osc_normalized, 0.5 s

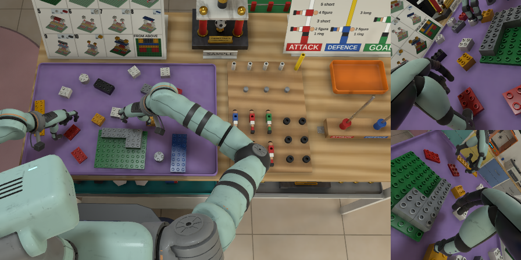R 449 -50 864, 2 1 -100, 16 99 1, 59, tips 13 3 104, 20 75 105, 5 76 105. L 425 167 848, -10 -14 -99, -80 60 -1, 37, tips 13 -6 95, 13 -73 96, 5 -37 62. Base. Camera 19 -237 1949, 35 0 -94, 1 -100 0

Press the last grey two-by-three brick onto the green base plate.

[0.659, -0.126, -0.041, 0.004, 0.033, -0.371, -0.49, 0.000, 0.000, 0.000, 0.000, 0.000, 0.000, 0.000, 0.000, 0.000, 0.000, 0.000, 0.000, 0.000, 0.000, 0.000, 0.08, 0.000, 0.000, 0.000, 0.000, 0.000, 0.000, 0.000, 0.000, 0.000, 0.000, 0.000, 0.000]
